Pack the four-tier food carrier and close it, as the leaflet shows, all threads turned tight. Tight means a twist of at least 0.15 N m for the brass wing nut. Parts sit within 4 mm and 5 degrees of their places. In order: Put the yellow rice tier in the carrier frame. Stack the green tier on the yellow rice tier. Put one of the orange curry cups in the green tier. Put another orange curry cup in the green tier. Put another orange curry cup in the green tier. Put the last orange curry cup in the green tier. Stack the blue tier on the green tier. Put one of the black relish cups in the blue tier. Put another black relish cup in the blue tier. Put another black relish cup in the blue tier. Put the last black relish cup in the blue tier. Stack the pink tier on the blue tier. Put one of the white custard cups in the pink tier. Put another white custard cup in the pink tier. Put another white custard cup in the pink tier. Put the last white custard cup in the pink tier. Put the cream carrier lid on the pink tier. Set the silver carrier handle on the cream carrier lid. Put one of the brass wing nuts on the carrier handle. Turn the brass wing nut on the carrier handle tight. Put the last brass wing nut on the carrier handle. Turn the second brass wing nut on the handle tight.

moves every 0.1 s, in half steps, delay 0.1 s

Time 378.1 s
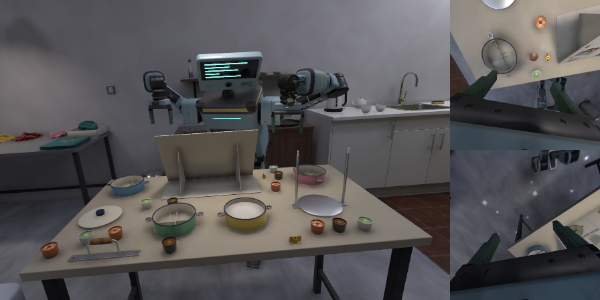C516 R411555572500600500594500465110e385500645 L568561511499600500407499536110e635514548

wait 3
L503500501501498502500
L507502500501494504500
L510502500501492504500e510514508
L508502502501492504500e510510510
L508502502502492506500
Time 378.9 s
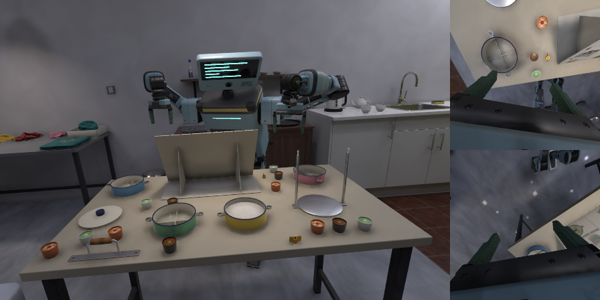C516 R411555572500600500593500465110e385500645 L570561511496600500405496531110e638517550

L510504500503492508500e516526509
L510506500501490509500e516530509
L508508502501488509500e516532509
L507510503504490509500e514538503
L504510502505490511500e514540503
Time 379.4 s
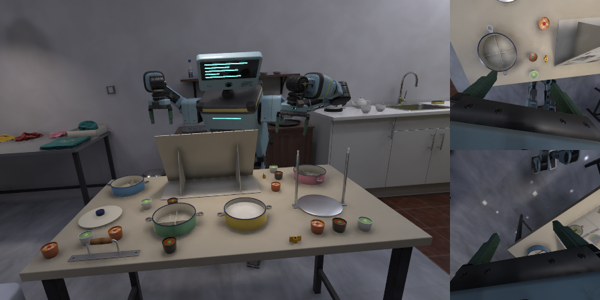C516 R411555572500600500593500465110e385500645 L572563511487599502403487522110e642527551

L501510502505490511500e512542499
L497512502506492513500e509546496
L490512502506492513500e506546491
L487512502505494511500e501548484
L482512503505498511500e498550480
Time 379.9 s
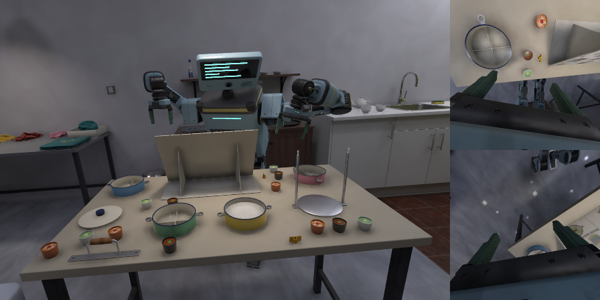C516 R411555572500600500593500465110e385500645 L571567512475597506404475514110e644539550

L475510503505500511500e493548473
L470508502507500510500e488546469
Re500496500 L467508501507502507500e482540464
L463506503506504505500e483534461
L459502504503506505500e474530455
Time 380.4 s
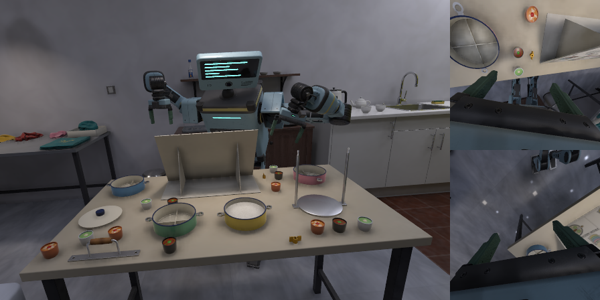C516 R411555572500600500593500465110e385500645 L562569512468594512407466513110e640551541

L457498505504508502500e472524453
L457498505503510501500e467514452
L457496505502510499500e465506454
L459494507499510496500e462500453
L460492509498510494500e461494454
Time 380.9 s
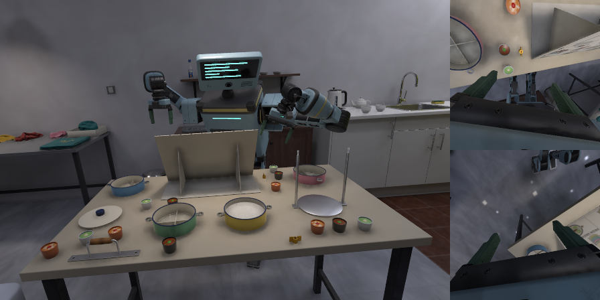C516 R411555572500600500593500465110e385500645 L550568514470594517408467521110e631554527

L461490507497510492500e460484457
L464490508494508492500e458476461
L468490510493508490500e462472466
L472490509494508487500e460470467
L476490507492506489500e462466473
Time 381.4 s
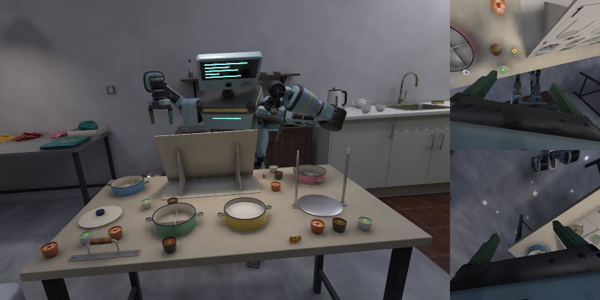C516 R411555572500600500593500465110e385500645 L541565516481597514407477530110e620548516

L477490506492506489500e467466477
L482490505491504487500e468466478
L483492504491504487500e473468485
L488492504490504490500e476466490
L491492504492502491500e477472492
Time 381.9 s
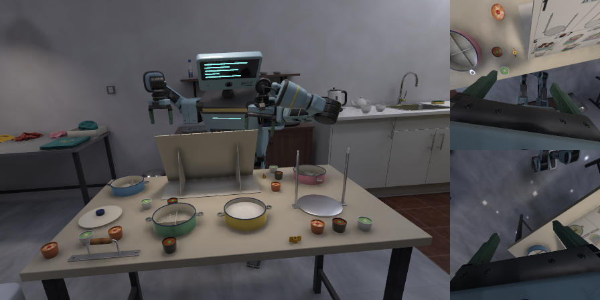C516 R411555572500600500593500465110e385500645 L536563518493600506407491536110e611538511

L492492503493500493500e481476494
L494496502494500492500e485476496
L496496501495500493500e486480497
L496496501497500495500e489484498
hold
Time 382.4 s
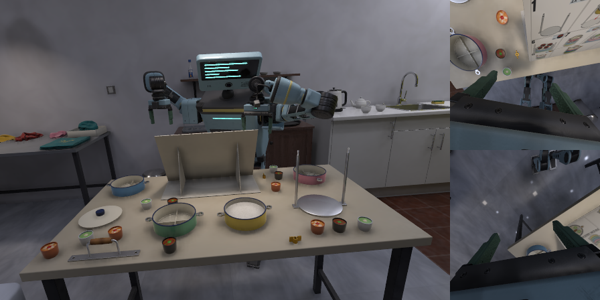C516 R411555572500600500593500465110e385500645 L534561518500600501407500536110e607532510

hold
L500500500
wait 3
R498500501
R497500502499502498500
R495498506498506497500
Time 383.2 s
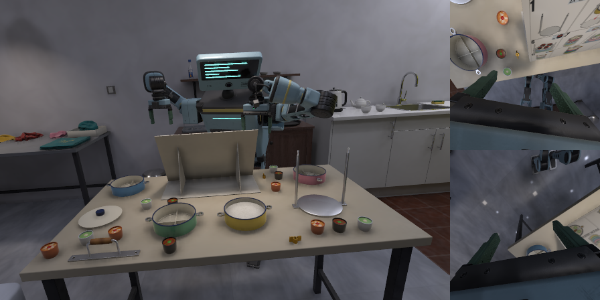C516 R411555572501600500593499464110e385501645 L534561518500600501407500536110e607532510

R493498507498506497500
R491498508498508497500e498508518
R488498511495510496500e499512523
R488500514495510496500e494520526
R488500514495510493500e493526525
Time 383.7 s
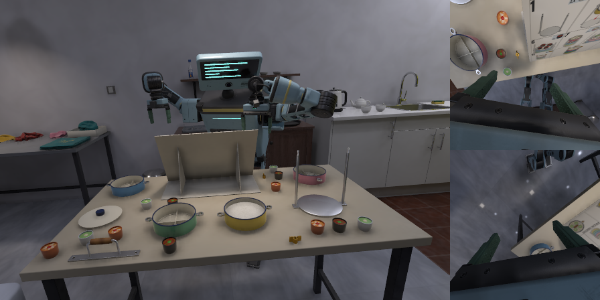C516 R408555574504600496590494456110e384505651 L534561518500600501407500536110e607532510

R488502514496512491500e492530527
R489502515496512491500e491532528
R490502514494512492500e489536527
R492506513493512490500e488542525
R495508513494512487500e487546524
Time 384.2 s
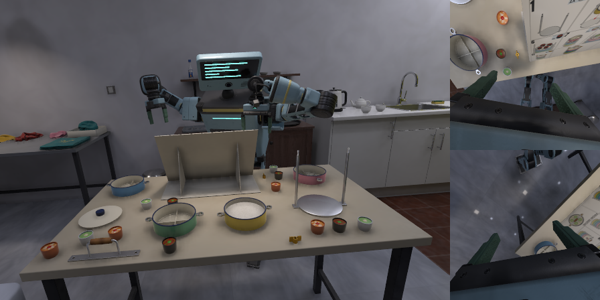C516 R405555578513599489583484447110e381515658 L534561518500600501407500536110e607532510

R495508511495510486500
R498510508495508486500
R503512505495506486500
R508512502495506486500e484554499
R510510498497504485500e481558494
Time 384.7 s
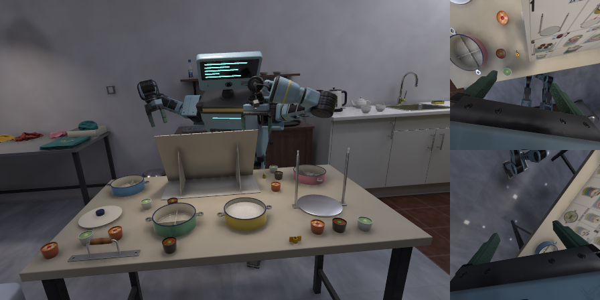C516 R405558580525595483576470442110e377530661 L534561518500600501407500536110e607532510

R513510494497500485500e481556487
R518510490498498487500e481552479
R522510490499496488500e481548472
R525506487499494491500e480544465
R527504483499492491500
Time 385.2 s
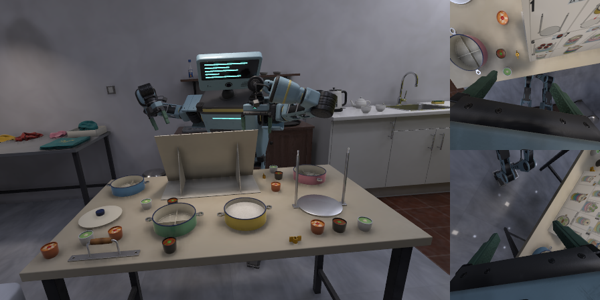C516 R411560578537591482573460444110e371543655 L534561518500600500407500536110e607532510

R531504481500492493500e484532453
R533502482502490496500e485524447 Le502496503
R533500482503488501500e487516443 Le499498503
R535496483502488503500e486508441
R535494483502488503500e491500441
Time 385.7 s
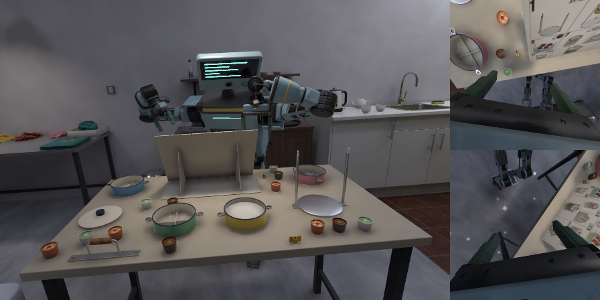C516 R419561573540591487577459451110e368549640 L534561518500600501407500536110e607532510

R533494484503488508500e492492442
R531494488504488509500e496486442
R529492489502488510500e498480445
R528492491504490512500e501474448
R526492492503492515500e505470451 Le496504498
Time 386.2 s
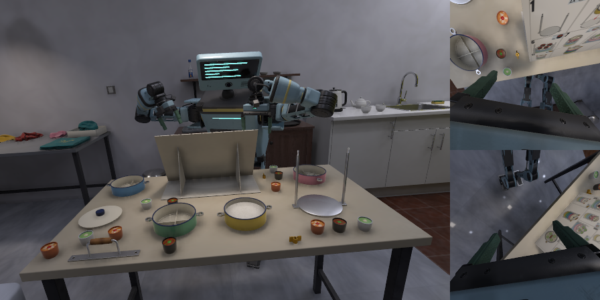C516 R428559570533594494585468459110e367545624 L534561518500600501407500536110e607531510

R521494492503492515500e508466455
R518494495504494517500e507466461
R517492496503496518500e509462464
R514492495501496516500e509462472
R510494498501496516500e512466472
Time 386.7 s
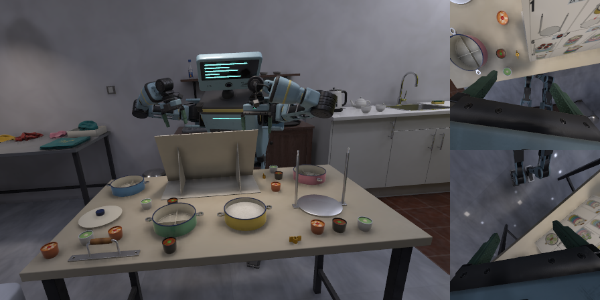C516 R433557568518598499591483463110e369535613 L534561518500600501407500536110e607532510

R509494499501496516500e511466478
R506494498502498513500e512468482
R506494498501500512500
R504496499501500512500e509474489
R503496501500500510500
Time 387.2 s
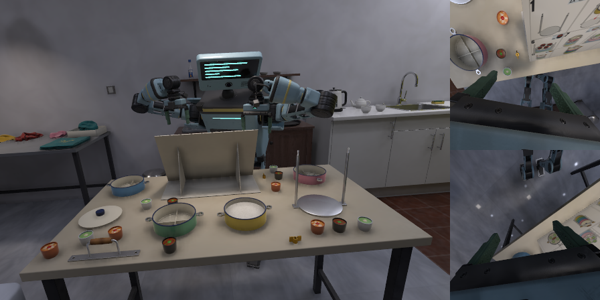C516 R435556568504600500593496464110e372527608 L534561518500600501407500536110e607532510

R503496501500500507500
R502498499501500504500
R500500500499500503500e503492501
R500500500e502492503
hold
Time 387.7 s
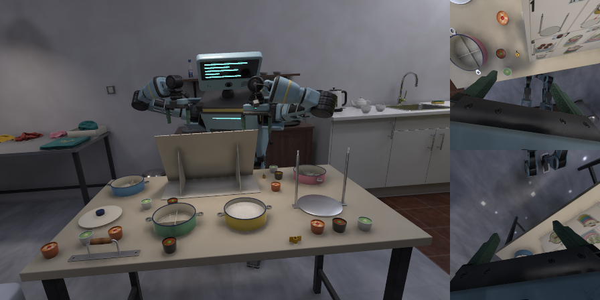C516 R435555568500600500593500464110e373524607 L534561518500600501407500536110e607532510

hold
hold
R500494500e500512486 L500492500497502499500e495504496
R501478502e500524466 L500478500e489502491
R500462500498500501500e502522454 L500462500e487494492
R500452500e508510455 L500450500e487482495
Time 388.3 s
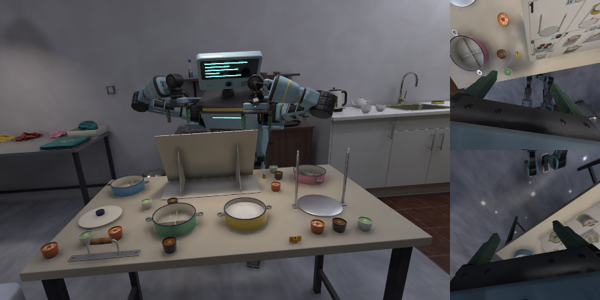C516 R435551568500600499593500464110e374527601 L534558518500600499407500537110e605532509

R500454500e508492473 L501452502498498501500e489478498
R501458502e505470494 L501456502e493474500
R501456502e505456507 L500456500e492468503
R500460500e504458509 L500460500e493468505
R499464498e504462509 L500466500e496472505
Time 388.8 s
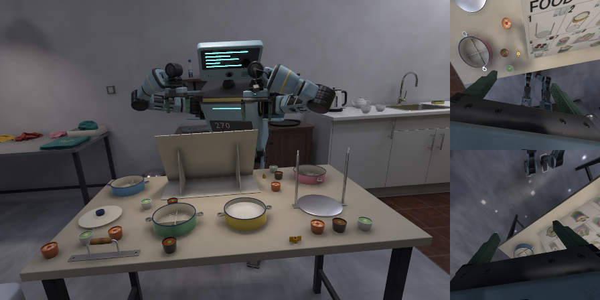C516 R435538568500600499593500464110e375519599 L534544519499600499407500536110e603524509

R499474498e502468510 L499476498502500499500e500474507
R499492498502500499500e500484510 L499492498e502486506
L499502498
L499504498502500499500
L500498500
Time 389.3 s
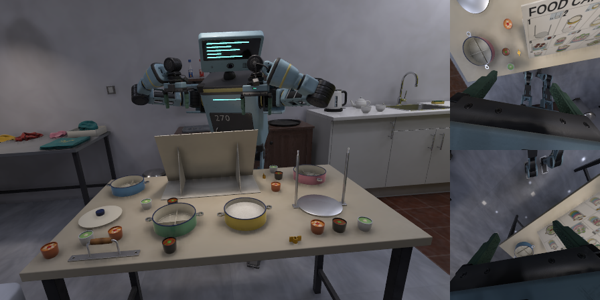C516 R435535568500600500593500464110e376515601 L534541518500600500407500536110e602521510

hold
R500498500
B507500508
B521501523
B536503539
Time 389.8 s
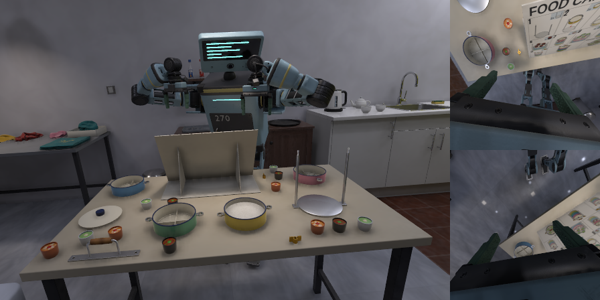C516 R436534566500600499594500466110e375515593 L535540518500600500406500534110e605521509

B547504550
B550504554
B545504549
B533503537
B517501520
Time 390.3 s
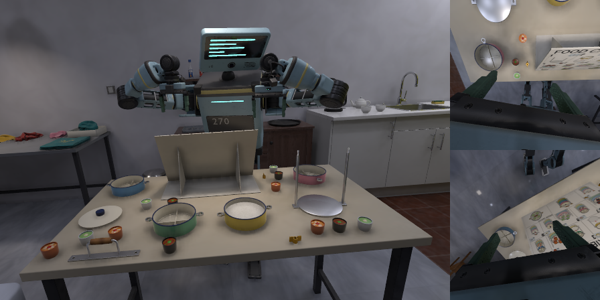C516 R441535526500600500599500484110e377515545 L548541497500600501401500517110e618521504

B509499510
B516497518
R498500501500500500500 B531495535
B544494548
B549493553
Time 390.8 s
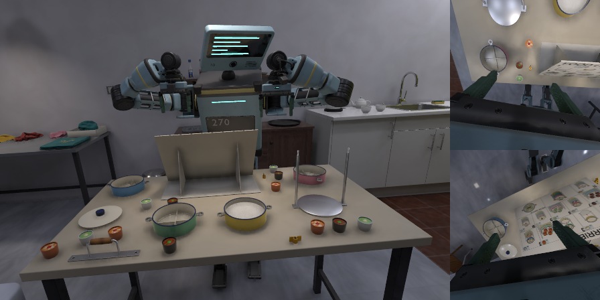C516 R445534511500600499600500493110e379515518 L554540492500600499400500507110e623521503

B547493550
B537495540
B521497524
hold
hold
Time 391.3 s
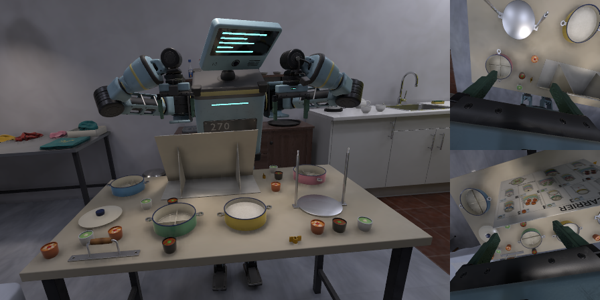C516 R453535481500600501600500508110e385515486 L563541478500600501400500493110e629521501

hold
hold
hold
hold
hold
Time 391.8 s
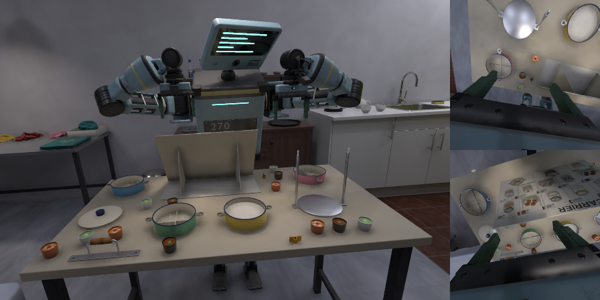C516 R453534483500600500600500507110e385515487 L563541480500600500400500493110e629521501

hold
hold
hold
L493502493500506500460
L483504485500512500460e488488489
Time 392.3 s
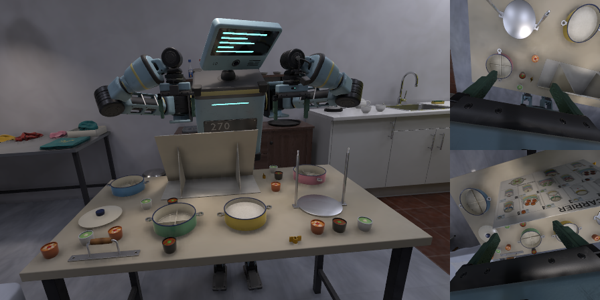C516 R453534483500600500600500507110e385515487 L563540480500600500400500494110e628521501

L470512475500524500460e481482484
L458520464500538500460e475476478
L446534454500554500460e466472472
L441544451500568500464e466464475
L444548451498574501500e461480471
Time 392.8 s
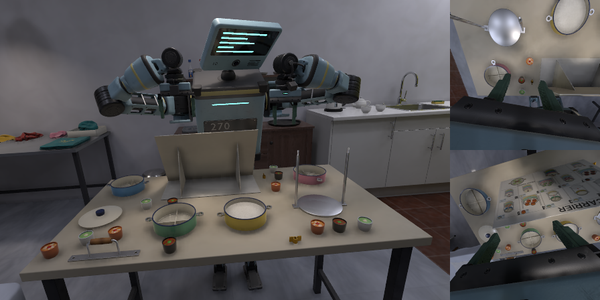C516 R453534483500600500600500507110e385515487 L552547470501600500404501529044e620513494

L448550453498578501500e459508465
L451556458501580502500e457530462
L454556459500580500500e459534465
L455556460498578501500e459534470
L455560463498578501500e459536473
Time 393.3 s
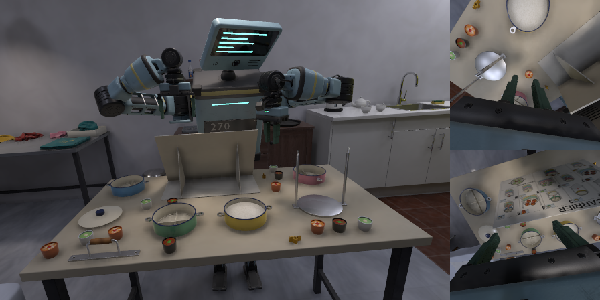C516 R453534483500600500600500507110e385515487 L538561458501600500450500587029e608520485

L458562464498580501500e458536475
L459566465500580500500e461536479
L459570465500576500500e456536479
L459572465498572501500e459536483
L466566468498560501500
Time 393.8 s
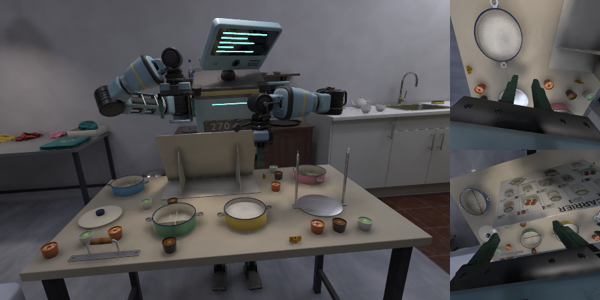C516 R453534483500600500600500507110e385515487 L526580448500600500521499598029e596530479

L472554473498546501500
L481538484498530501500e477530494
L489524491498516501500
L495512496500506500500
L497504499500502500500
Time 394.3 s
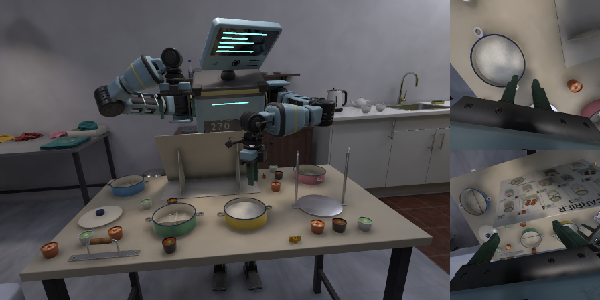C516 R453534483500600500600500507110e385515487 L521592443500600500551500586029e591536477

hold
hold
hold
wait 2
L502512499
L503526498500502500500
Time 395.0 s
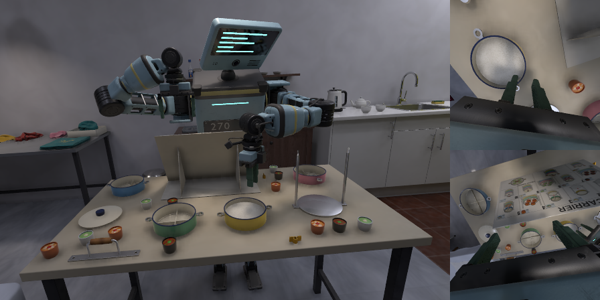C516 R453534483500600500600500507110e385515487 L521593443500600500551500586029e591536477

L503546498
L502558496499504498500
L501556497
L502546499500500500500
L500534500
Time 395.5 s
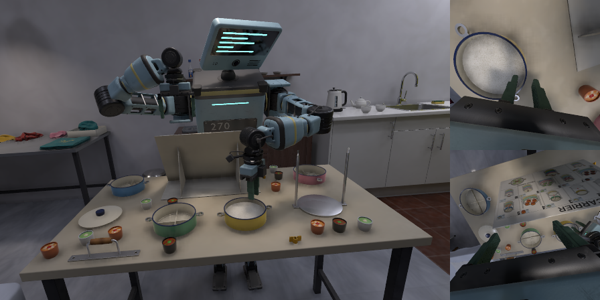C516 R453534483500600500600500507110e385515487 L521606442501600500553500585029e590544478

L500522500
L500512500
hold
hold
L500500500500500500470
hold
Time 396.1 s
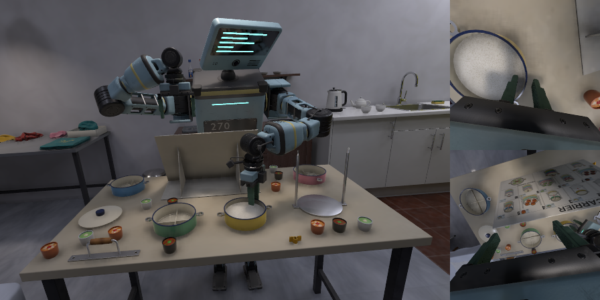C516 R453534483500600500600500507110e385515487 L521609442500600500553500585029e590545478

hold
hold
hold
hold
L502484499
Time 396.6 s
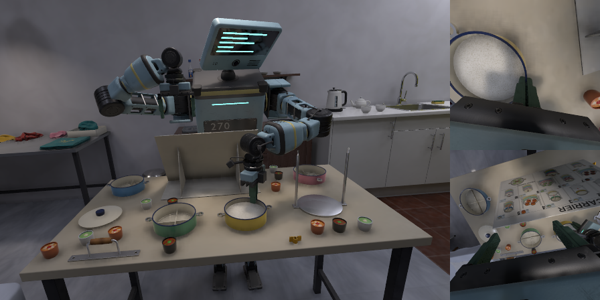C516 R453534483500600500600500507110e385515487 L521609442500600500553500585002e589545478

L503464498
L511434492498502501500e515460497
L526410489498504501500
L550400480498506501500
L571404475498508501500
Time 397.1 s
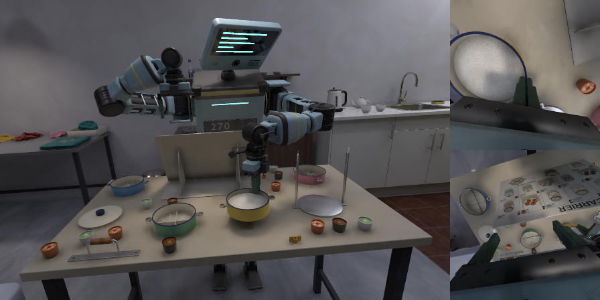C516 R453534483500600500600500507110e385515487 L526594441501600501555499583002e595535478

L583410469498508501500
L586412467497508499500
L588416466497508499500e545456522
L591418466498508501500e539456521
L593420465498508501500e535462522
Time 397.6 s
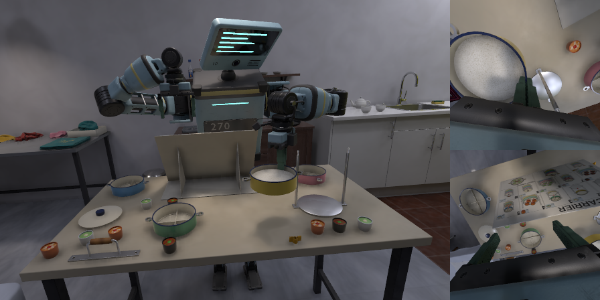C516 R453534483500600500600500507110e385515487 L549570432501600501562499579002e607524484

L593424465497508499500e528464519
L586428467497506499500e523468518
L577436471498506501500e514472512
L554452480e507476510
L532470487
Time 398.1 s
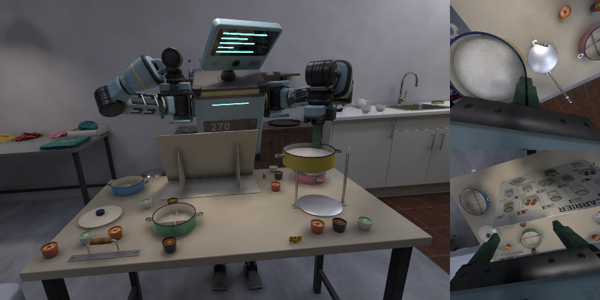C516 R453534483500600500600500507110e385515487 L573551424501600501567499574002e612515488

L514486493
hold
hold
hold
L498496501497500502500
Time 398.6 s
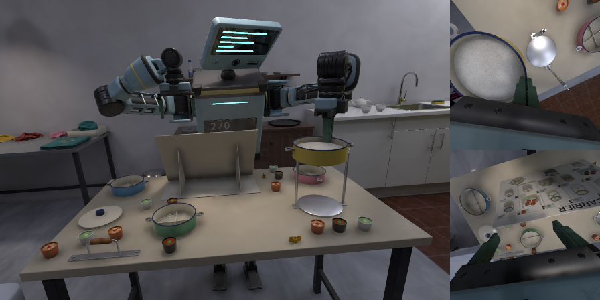C516 R453534483500600500600500507110e385515488 L576549423501600501567498574002e611515488

hold
L500498500
hold
hold
hold
L505498511
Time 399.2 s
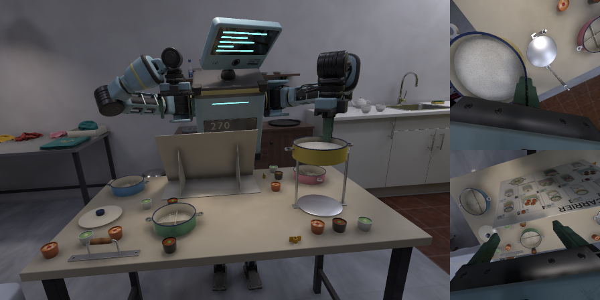C516 R453534483500600500600500507110e385515488 L576549423500600501567499574002e612515488

L514498527498502501500
L527498552497502502500
L539500573497502502500
L547500589499502503500
L550500597499502503500
